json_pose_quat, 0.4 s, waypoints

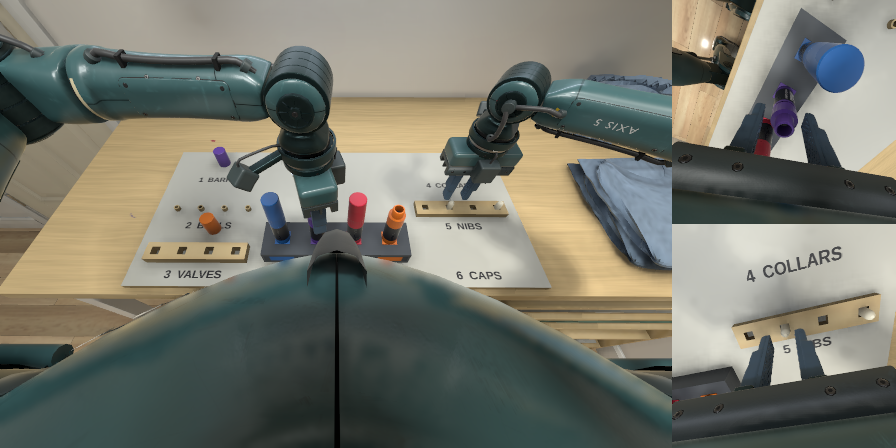R 436 -244 71, 0 0 -100, 0 -100 0, 26. L 345 34 126, 0 -1 -100, 96 27 0, 44. Base. Head 0 57. Camera 99 0 476, 54 0 -84, 0 -100 0
{"right": {"position": [0.436, -0.244, 0.071], "rotation": [0.001, -1.000, 0.001, 0.000], "gripper": 0.026}, "left": {"position": [0.345, 0.034, 0.126], "rotation": [0.003, 0.603, 0.798, -0.003], "gripper": 0.044}, "base": [0.000, 0.000, 0.000], "head": [0.002, 0.999]}

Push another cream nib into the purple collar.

{"left": {"position": [0.344, 0.034, 0.126], "rotation": [0.004, 0.277, 0.961, -0.001]}}
